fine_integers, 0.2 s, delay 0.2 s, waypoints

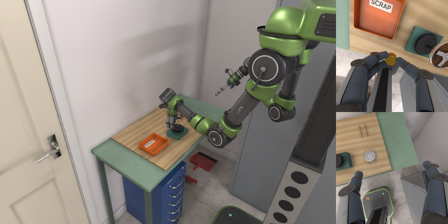R 443 -342 1134, 50 -17 -85, -20 -98 8, 126, tips 0 -75 146, 12 74 147, -12 74 147. L 565 76 1023, 0 0 -100, 21 -98 0, 16, tips 0 16 145, 12 -16 146, -12 -16 146. Base. Camera -57 962 1795, 50 -68 -53, -80 -60 2
44294,-34159,113435,28881,-2574,8072,12610,0,-7491,14556,1151,7368,14672,-1151,7367,14672,56452,7644,102342,31210,3377,-29,1553,0,1643,14478,1151,-1615,14642,-1152,-1624,14613,0,0,0

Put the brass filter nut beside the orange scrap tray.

44307,-34223,113411,28834,-2612,8009,12610,0,-7483,14560,1151,7361,14675,-1151,7361,14675,52798,18079,92542,31434,-77,-40,91,0,466,14044,1152,-562,14271,-1152,-686,14317,49,47,1
